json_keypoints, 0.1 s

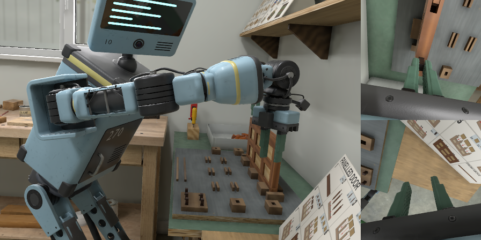R 646 -178 271, 0 0 -100, 82 -57 0, 35. L 505 553 266, 0 0 -100, -94 -35 0, 9. Base. Camera 700 -1040 504, -33 93 -18, 94 35 6
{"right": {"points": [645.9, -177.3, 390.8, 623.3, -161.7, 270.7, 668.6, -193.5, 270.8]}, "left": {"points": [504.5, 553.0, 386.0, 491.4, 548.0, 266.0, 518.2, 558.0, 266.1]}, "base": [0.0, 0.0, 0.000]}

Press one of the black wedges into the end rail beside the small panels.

{"right": {"points": [646.0, -177.1, 390.8, 623.3, -161.7, 270.7, 668.6, -193.4, 270.9]}, "left": {"points": [504.5, 553.1, 374.0, 495.4, 549.6, 254.0, 514.2, 556.5, 254.1]}}
